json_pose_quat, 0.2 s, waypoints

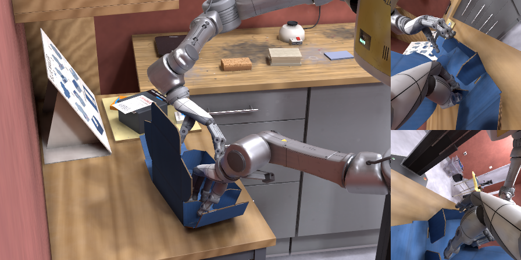R 605 -31 80, 23 38 -89, -86 51 0, 104, tips 9 -9 133, 25 112 135, 7 111 135, -11 112 132. L 652 157 38, 41 4 -91, -10 100 0, 0, tips 17 -41 133, 24 -54 135, 6 -55 134, -11 -54 131. Base. Camera 985 1333 911, -23 -85 -47, -96 27 -1
{"right": {"position": [0.605, -0.031, 0.080], "rotation": [0.199, -0.481, 0.846, 0.114], "gripper": 0.104, "thumb": [0.009, -0.009, 0.133], "index": [0.025, 0.112, 0.135], "middle": [0.007, 0.111, 0.135], "ring": [-0.011, 0.112, 0.132]}, "left": {"position": [0.652, 0.157, 0.038], "rotation": [0.209, -0.048, 0.977, 0.011], "gripper": 0.000, "thumb": [0.017, -0.041, 0.133], "index": [0.024, -0.054, 0.135], "middle": [0.006, -0.055, 0.134], "ring": [-0.011, -0.054, 0.131]}, "base": [0.000, 0.000, 0.000]}

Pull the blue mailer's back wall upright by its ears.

{"right": {"position": [0.607, -0.033, 0.075], "rotation": [0.227, -0.476, 0.839, 0.132], "gripper": 0.103, "thumb": [0.009, -0.008, 0.134], "ring": [-0.011, 0.111, 0.132]}, "left": {"position": [0.652, 0.157, 0.035], "rotation": [0.207, -0.048, 0.977, 0.012], "thumb": [0.009, -0.067, 0.122], "index": [0.021, -0.037, 0.127], "middle": [0.007, -0.052, 0.133], "ring": [-0.011, -0.050, 0.129]}}
